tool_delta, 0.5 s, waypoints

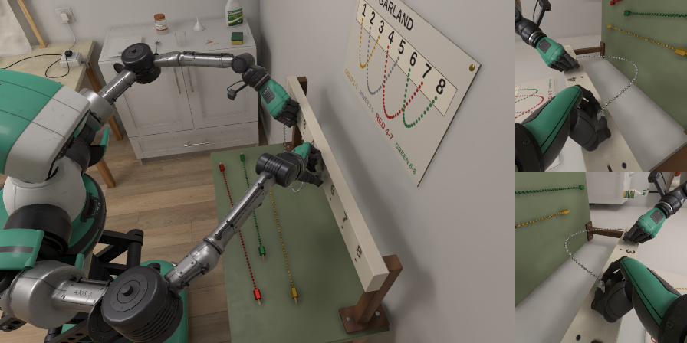R 143 622 559, 77 63 10, -23 12 97, 4, tips 20 33 106, 18 59 107, 6 45 62, -10 43 56, -22 42 51. L 103 621 794, 78 61 17, -12 -12 99, 4, tips 20 -33 106, 18 -59 108, 6 -46 62, -10 -43 56, -22 -42 51. Base. Camera 869, -2 73 68, 100 2 0

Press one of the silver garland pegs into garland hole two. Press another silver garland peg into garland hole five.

R508500490500500500506t500495500i500503500m500500500r500500500l501500500 L507502491500500500505t501503500i500496500m500500500r500500499l500500500 B501500500
